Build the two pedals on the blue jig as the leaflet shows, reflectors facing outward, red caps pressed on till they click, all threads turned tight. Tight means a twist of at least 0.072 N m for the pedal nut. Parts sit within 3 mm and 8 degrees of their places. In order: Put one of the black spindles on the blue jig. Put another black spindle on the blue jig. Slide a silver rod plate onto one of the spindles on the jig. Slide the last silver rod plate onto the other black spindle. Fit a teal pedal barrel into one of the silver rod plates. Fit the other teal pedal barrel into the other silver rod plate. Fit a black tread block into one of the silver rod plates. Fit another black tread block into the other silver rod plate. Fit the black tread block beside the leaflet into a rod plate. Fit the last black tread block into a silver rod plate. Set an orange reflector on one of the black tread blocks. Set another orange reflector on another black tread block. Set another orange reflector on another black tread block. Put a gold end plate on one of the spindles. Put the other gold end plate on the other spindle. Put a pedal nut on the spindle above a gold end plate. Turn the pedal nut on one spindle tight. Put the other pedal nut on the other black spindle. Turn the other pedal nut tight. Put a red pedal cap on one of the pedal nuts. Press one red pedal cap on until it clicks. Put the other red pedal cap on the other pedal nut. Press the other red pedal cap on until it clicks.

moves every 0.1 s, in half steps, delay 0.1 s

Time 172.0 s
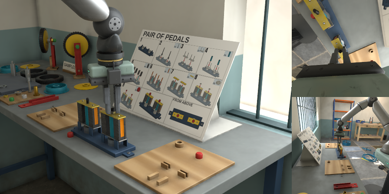C518 R478587479500600500599500511013e413473447

R500500500500614500500
R500500500500614500500
R500500500500612500500
R500500500499612502500
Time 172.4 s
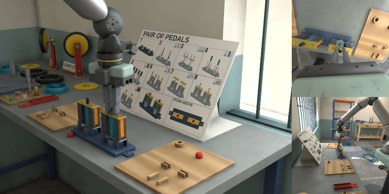C518 R478587479500600500572500431013e411471456

R500502500501612503500
R500502500500612500500
R499502502500612500500
R499502502500612500500
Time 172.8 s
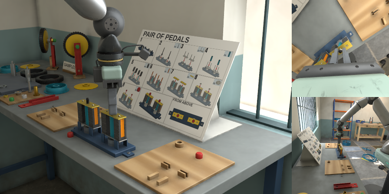C518 R478587479500600500494500400013e410471464

R500502500500614500500e495500528
R500502500500612500500
R500502500502612501500
R500502500500614500500
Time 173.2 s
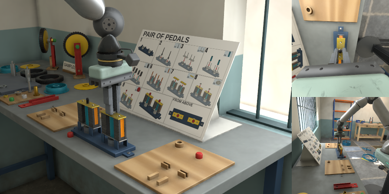C518 R478587479500600500419500441013e408471471

R500502500499612502500
R500502500500612500500
R498502499500612500500
R498502499500610500500
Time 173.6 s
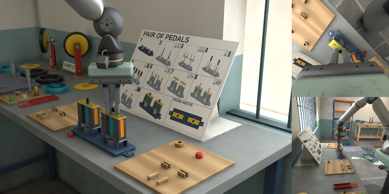C518 R478587479500600500403500523013e407472479

R500502500499578502500
R500502500499532502500
R500502500500506500500
hold
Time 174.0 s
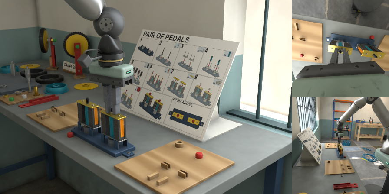C518 R478587479500600500417500556013e406473483

hold
R500502500500500500510
R500502500500500500507
hold
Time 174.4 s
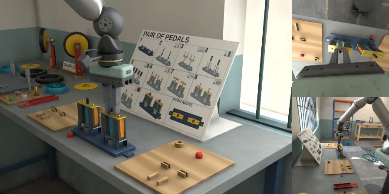C518 R478588479500600500417500556020e406473483

hold
R500500500500484500500
R500500500500442500500
R501498498500404500500
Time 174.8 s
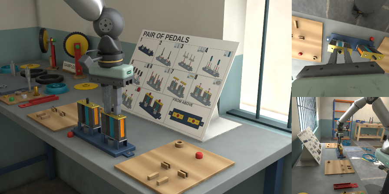C518 R478588479500600500408500538020e407473481

R500498500500388500500
R500498500500388500500e507492458
R500500500500388500500
R500500500500388500500
